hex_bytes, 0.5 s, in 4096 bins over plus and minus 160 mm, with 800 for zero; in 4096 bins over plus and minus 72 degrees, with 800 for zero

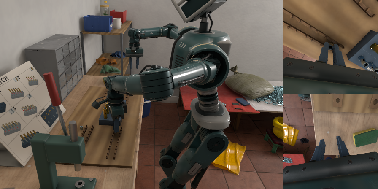R -38 466 1409, -1 100 -1, -98 -1 -20, 32. L -96 552 832, 0 100 0, -29 0 96, 14. Base. Camera 598, 1 42 91, 100 -3 0

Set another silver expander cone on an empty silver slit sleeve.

800800800800800800B58779D0A55368D7F387CFFF800800800
